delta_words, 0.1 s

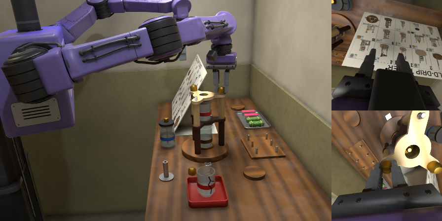R 174 299 960, 0 100 0, -94 0 33, 23. L 57 229 1233, 0 100 0, 2 0 100, 50. Camera 541, -2 36 93, 100 7 0

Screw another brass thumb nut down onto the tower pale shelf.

R down 1 near 3 cw 32 close 11 L up 1 near 1 tipaway 0
